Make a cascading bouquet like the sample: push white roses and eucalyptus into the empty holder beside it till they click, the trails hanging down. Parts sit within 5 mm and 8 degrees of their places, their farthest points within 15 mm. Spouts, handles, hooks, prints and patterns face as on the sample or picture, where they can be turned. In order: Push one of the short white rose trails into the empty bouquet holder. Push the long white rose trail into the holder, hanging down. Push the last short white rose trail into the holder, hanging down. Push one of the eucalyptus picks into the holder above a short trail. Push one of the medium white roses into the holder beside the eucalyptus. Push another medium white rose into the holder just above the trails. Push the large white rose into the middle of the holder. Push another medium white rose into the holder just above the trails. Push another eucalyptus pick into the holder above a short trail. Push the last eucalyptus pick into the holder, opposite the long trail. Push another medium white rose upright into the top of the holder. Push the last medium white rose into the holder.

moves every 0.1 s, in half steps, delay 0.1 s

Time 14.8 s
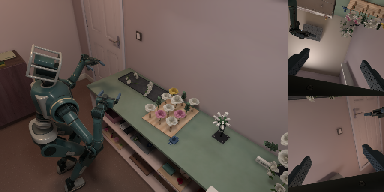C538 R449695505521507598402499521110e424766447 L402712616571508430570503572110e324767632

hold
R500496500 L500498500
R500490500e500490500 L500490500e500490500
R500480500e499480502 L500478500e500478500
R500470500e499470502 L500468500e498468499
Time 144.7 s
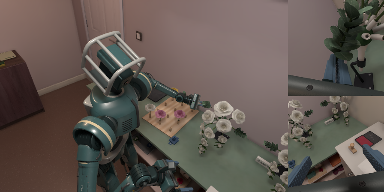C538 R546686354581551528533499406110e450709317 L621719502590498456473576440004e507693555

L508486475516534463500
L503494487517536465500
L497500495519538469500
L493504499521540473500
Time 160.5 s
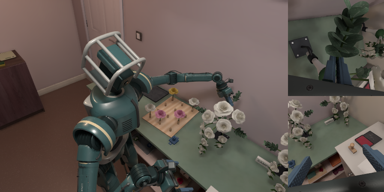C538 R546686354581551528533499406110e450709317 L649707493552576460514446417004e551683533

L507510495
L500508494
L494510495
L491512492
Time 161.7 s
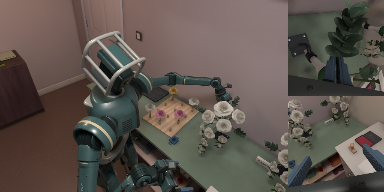C538 R546686354581551528533499406110e450709317 L647714488552575460514446417005e548685535

L479530479502502504500
hold
hold
L489514491500502503500
L498502499500500500516
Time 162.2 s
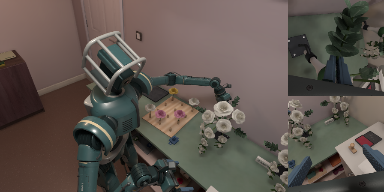C538 R546686354581551528533499406110e450709317 L647714488554574460514446417004e548686536

L502498501
hold
hold
hold
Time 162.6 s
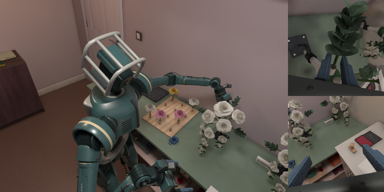C538 R545686354581551528533499406110e450709317 L647714488554574460514446417020e548686535

hold
hold
L491486508
L478470516
L472456520497502500500
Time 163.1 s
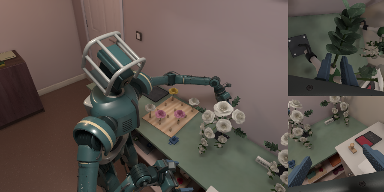C538 R546686354581551528533499406110e450709317 L645710490554574460514446417020e546684538

L469450521494504500500
L468436515482508500500
L472424508469514499500
L479426503459520496500
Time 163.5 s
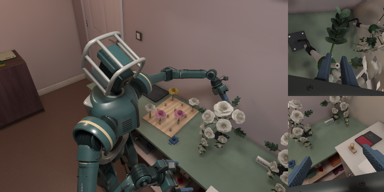C538 R546686354581551528533499406110e450709317 L638697493551569448509436424020e541679544

L484436500454522492500e485494514
L492460503458522484500
L494486513464518477500
L492522525478508473500e465512522
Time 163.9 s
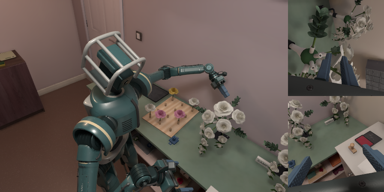C538 R546686354581551528533499406110e450709317 L636688493547547425493418443021e539679546

L490548533492500472500e454504529
L486556538503494476500e454506526
L478548537510492485500e453506523
L473542534515490495500e455508522
